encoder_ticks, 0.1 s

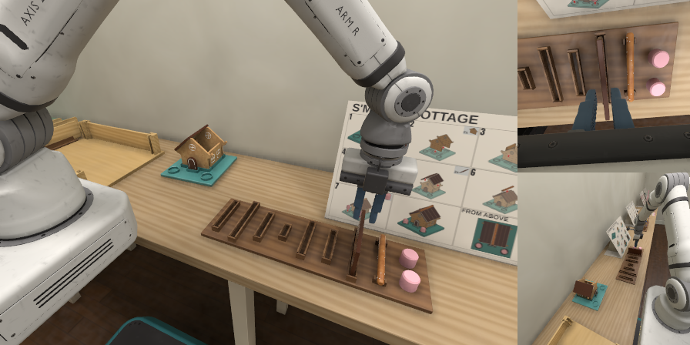R joints 65 43 91 0 45 -64, 314 -535 125, 0 0 -100, -1 -100 0, 17. Torso joints 544. Camera -109 -502 448, 78 35 -52, 40 -92 -1
2783,2539,3087,2049,2565,1322,17,544

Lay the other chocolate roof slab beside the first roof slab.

2783,2542,3087,2049,2561,1322,17,544
